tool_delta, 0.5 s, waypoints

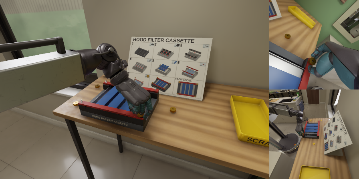R 0 340 418, 1 100 2, 87 0 -49, 32, tips 15 24 122, 24 72 123, 7 71 123, -9 32 78, -18 32 70. Base. Camera 425, -3 50 86, 100 6 0

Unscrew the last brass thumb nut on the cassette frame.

R501500500498500583488t500505500i500492500m500493500r500500500l500500500 B500500500
